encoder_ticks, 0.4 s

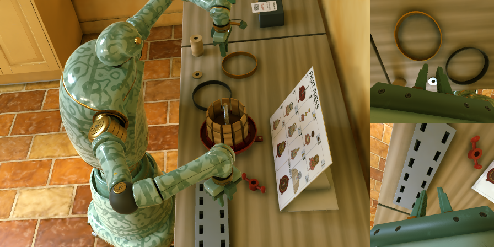R joints 135 71 -112 99 -118 117 -144, 498 -422 143, 0 0 -100, 75 66 0, 25. L joints 124 63 -100 113 -117 114 -3, 482 306 129, 0 0 -100, -26 -97 0, 20. Torso joints 209. Base. Camera 612 -1291 1489, -15 66 -74, 99 7 -13
3585,2852,770,3177,702,3378,415,25,3457,2761,909,3330,718,3350,2010,20,209,0,0,2048

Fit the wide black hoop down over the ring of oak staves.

3580,2847,770,3169,705,3374,415,25,3455,2757,907,3321,718,3348,2007,20,209,-53,1,2050
